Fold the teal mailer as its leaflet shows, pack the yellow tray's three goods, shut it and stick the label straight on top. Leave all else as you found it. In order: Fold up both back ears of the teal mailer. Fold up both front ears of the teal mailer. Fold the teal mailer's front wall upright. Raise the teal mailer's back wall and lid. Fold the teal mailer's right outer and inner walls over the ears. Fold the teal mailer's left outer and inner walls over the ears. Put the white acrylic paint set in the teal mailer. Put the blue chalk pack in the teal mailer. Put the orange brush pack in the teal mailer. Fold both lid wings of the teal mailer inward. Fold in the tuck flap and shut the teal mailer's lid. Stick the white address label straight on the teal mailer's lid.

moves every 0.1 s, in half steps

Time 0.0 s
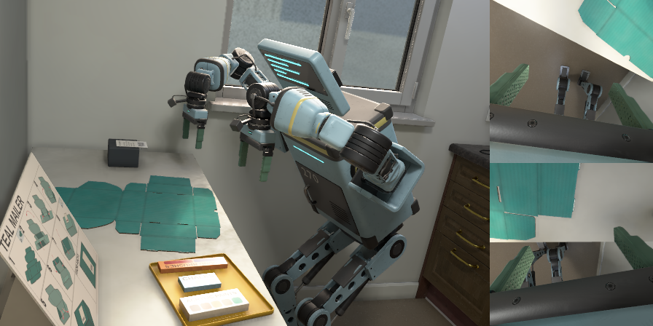C518 R469618672499600500452499588110e502551741 L520606571500600500452500587110e582566528

hold
R500496500 L500496500
R500488500e503488501 L500488500e493508497
R500478500e504474500 L501476502e490508495
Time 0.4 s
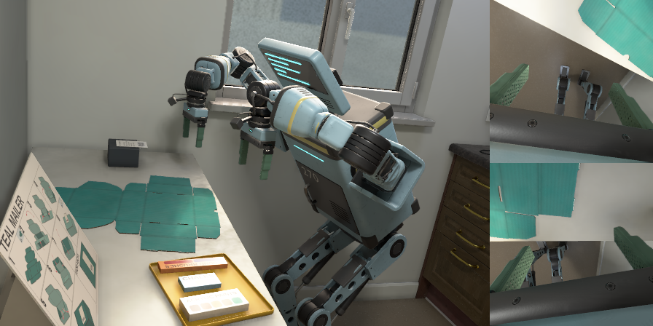C518 R469617672499600500452500588110e503550741 L521604571500600500452500588110e582566528

R500468500e506464498 L500468500e492498498
R500460500e506460498 L500462500e493488500
R500452500500500500500e508456497 L500452500498500501500e492480503
R500450500e509454499 L500450500e493476504
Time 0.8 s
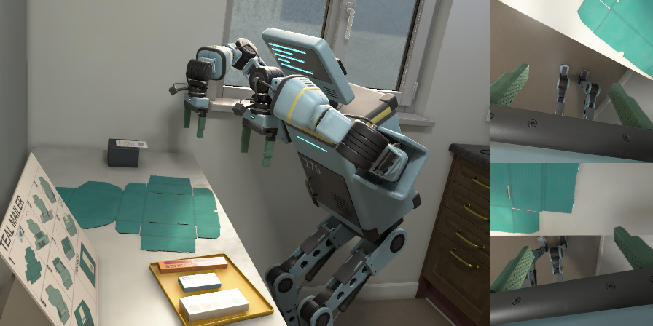C518 R469606672499600500452500588110e504541740 L521594571500600499452500587110e580564528

R500454500e507456500 L500454500e495474503
R500454500e506456498 L500454500e496472505
R500458500e506458498 L500458500e498470504
R500460500e506460498 L500460500e499470503
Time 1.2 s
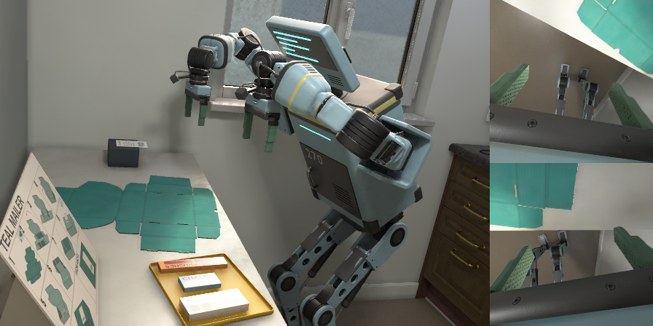C518 R469596672499600500452500588110e505532740 L521584571500600499452500587110e579557529

R500462500499500503500e504460500 L500462500e499472503
R500458500e506456501 L500460500e500470504
R500456500e506454498 L501456502e500464504
R500456500e507454496 L501454502e502464506
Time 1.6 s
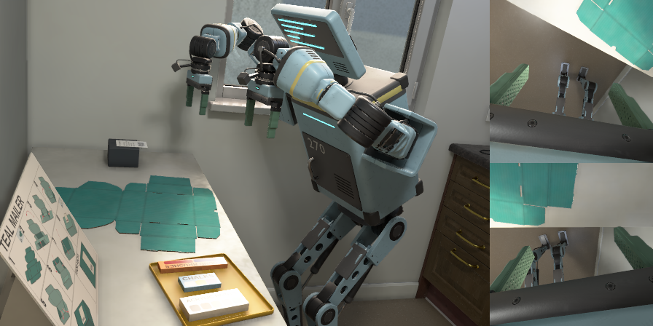C518 R469586672498600500452499588110e507522739 L521574572500600499452500587110e579550531

R500460500e505456497 L500458500e502466506
R500458500e506456498 L500458500499500503500e503466505
R500456500e508454497 L500458500e504464507
R501458502e508454497 L502460499e503464508
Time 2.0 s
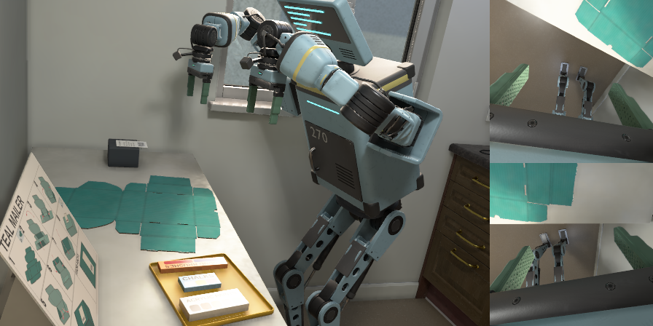C518 R469578672498600499452499588110e508512739 L521566572499600499452500588110e579542532

R501458502e508454497 L500458500e504464509
R500458500e508454497 L500458500e503464512
R500460500e508454495 L500460500e506464513
R500464500e508454495 L500462500e507464515
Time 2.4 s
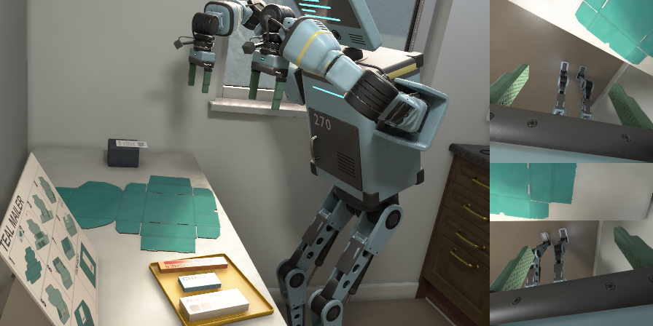C518 R469568672498600500452499588110e510502738 L521555572499600499452500588110e580534534

R500468500e509456492 L500466500e508466516
R499472498e508460490 L498474501502500499500e509472518
R499486498e503472491 L497488499501500497500e505484516
R497498499501500497500e499488491 L496498498501500497500e500498512
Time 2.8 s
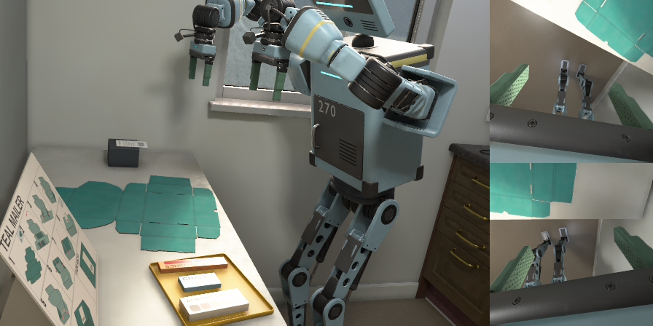C518 R469563672498600499452499588110e512493736 L521550572499600500452500588110e582528538

R498508501 L498508497e495510503
hold
hold
L501490502
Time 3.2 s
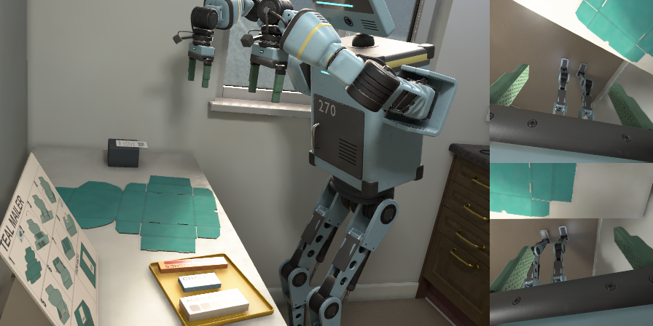C518 R469564672499600500452500588110e511494735 L520552571500600500452500587110e582530538

hold
B501501498
R499498498 B505505493
B511511484
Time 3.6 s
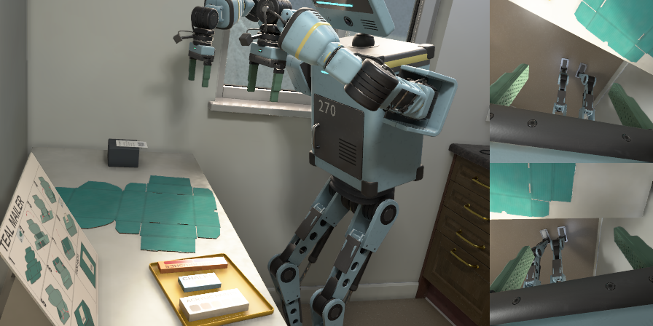C518 R469564672499600500454500589110e511494735 L519551571500600500453500588110e580529537

B518517475
B523523468
B527527462
B531530457
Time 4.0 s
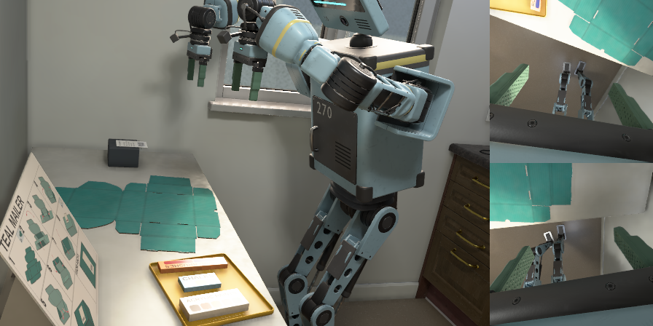C518 R466564672499600500462500592110e515494731 L507552567500600500461500592110e565529528

B534531454
B535532452
B534532452
B533532453
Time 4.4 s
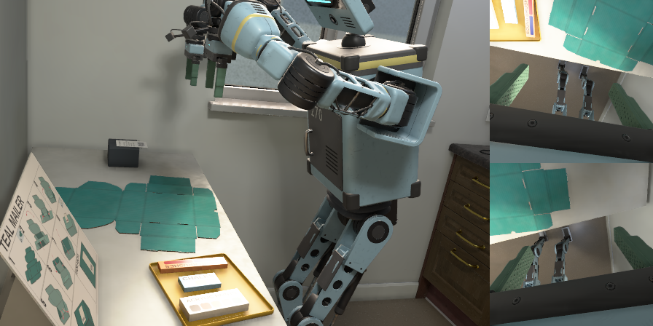C518 R462564673499600500477500597110e519493725 L485552563500600500476500597110e539529516

B531529457
B527526462
B522521469
B517516476
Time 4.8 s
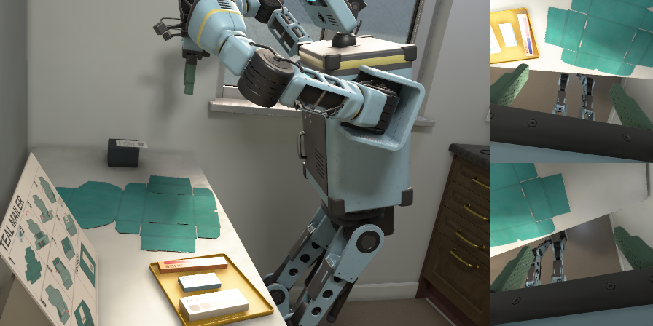C518 R459564674499600500487500599110e522493719 L471552562500600500486500599110e517529510

B511511484
B505505493
hold
hold
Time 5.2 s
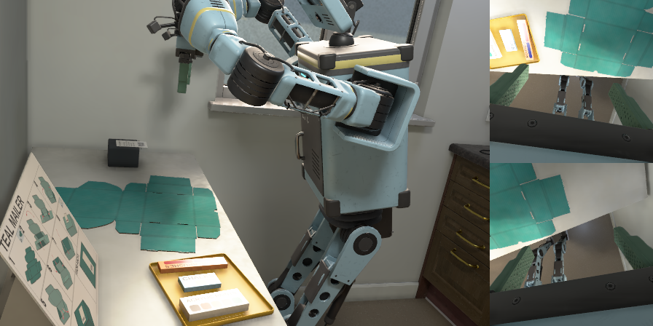C518 R459564675499600500490500600110e522493717 L468551562500600500489500599110e511529509

hold
hold
R499500498
hold
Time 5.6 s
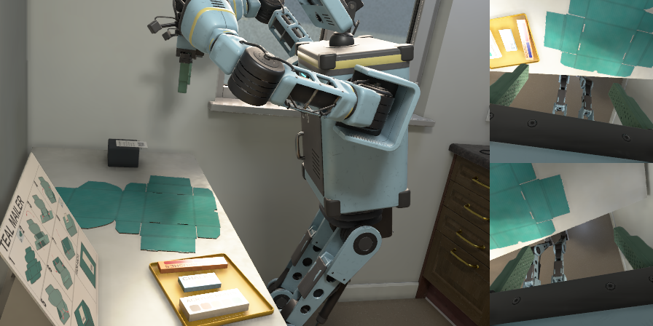C518 R459564675499600500490500600110e522493717 L468552562500600500489500599110e511529509

hold
R521522518504508509460e519512533 L491516504503498501460e502498496
R542542535509516521460e540520558 L481532503503498501460e504496495
R549548542506518525460 L478536502503498501460e504496495
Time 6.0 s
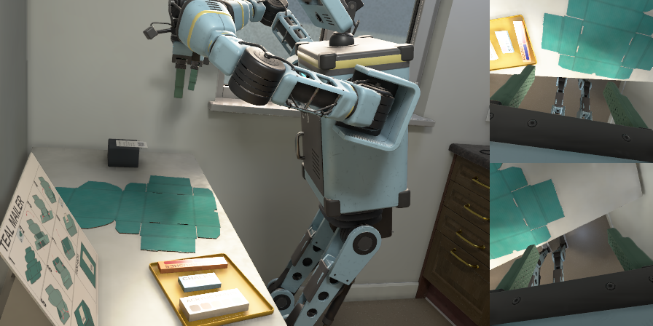C518 R464570680489599505498495600087e527496724 L465556563500600501488499599087e512529508

R549546540502516525460 L477536505504498502460e504496495
R546546535493512526466 L476540504506498501466e502496496
R543542529485508524500 L477540501506498501500e502498496
R534534523478504521500 L477540501504496502500e499508498
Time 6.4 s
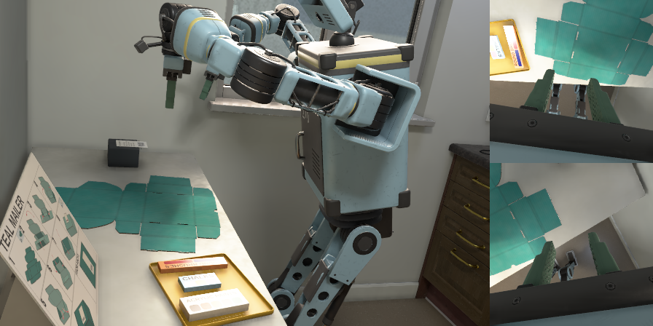C518 R474579688471596499507503600046e541504739 L460565563499600505486495599046e512528507

R524526515474500519500 L478542502e496518500
R513520509475496513500 L481540500501498502500
R505512504480496510500 L483530499502498503500
R504508502481496507500 L484526498
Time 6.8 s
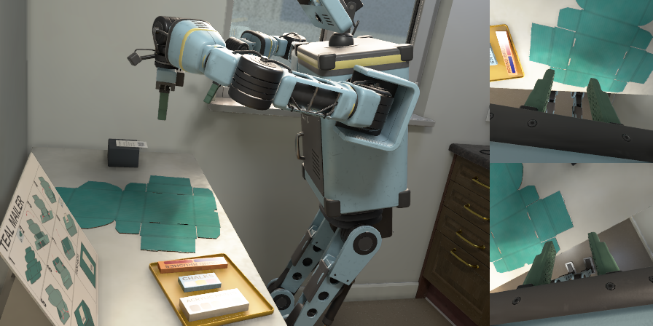C518 R477583690461590482504521598046e553528752 L456573563497600506485494599046e511532507

R501508497483494506500e516668514 L487530499503498501500
R498510497481494507500e511670491 L486532500
R498510501480496506500e516640480 L484532498501500502500
R498512501477496505500e521606477 L484536498501500502500
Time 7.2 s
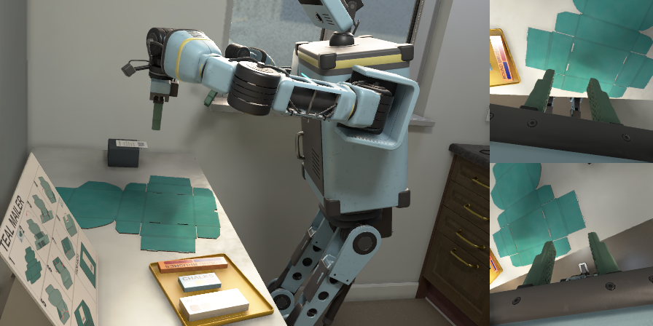C518 R477585689458584466498536593046e557564752 L453580563497600507484492598046e511536508

R496512498474494507500 L483544496502498503500
R492514495469492508500 L481550496
R487516494467492507500 L480556494500498504500
R483520492467492507500 L480558494500498504500
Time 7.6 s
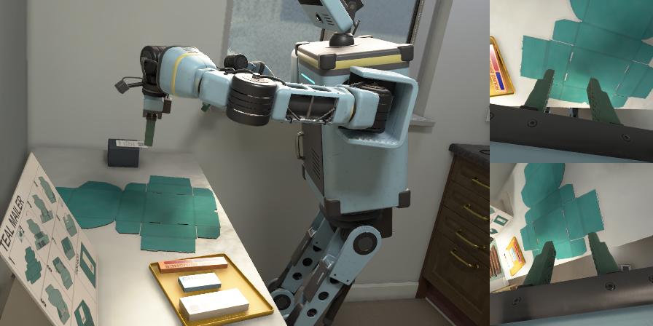C518 R475588689457573448491554584046e563582746 L449590562494600508483491598046e510542508

R478524488466490506500 L481558493
R471530481467490504500 L484556494500500504500
R460540471471490502500 L486554493
R451548460478490500500 L487554491500500504500
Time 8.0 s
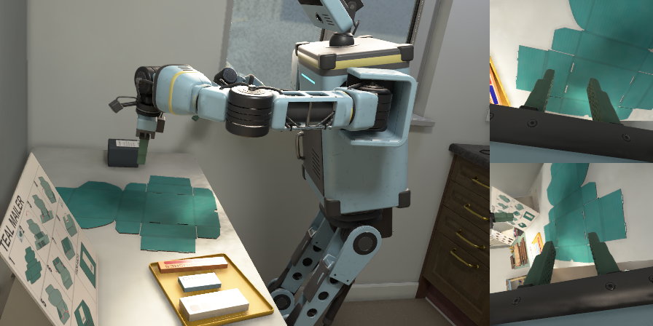C518 R467597683460555427483574565046e561593739 L445604560492599508483490598046e510548508

R445556452491492497500 L487554491
R444558446503494493500 L489554490498500504500
R444556443516494492500 L492552491498500504500
R448552445523496492500 L493548490
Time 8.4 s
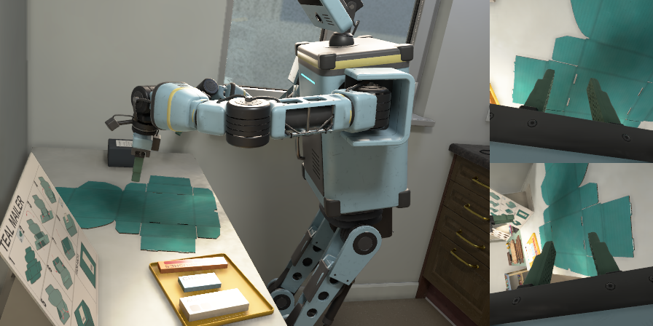C518 R455609672467561428483572568046e547597732 L443616558489599507483491598046e511554509

R452546448527498490500 L493548490499502503500
R453542449530498490500 L495546492499502506500
R457538452532496491500 L496546491499502506500
R461534454532498491500 L498544489498502504500
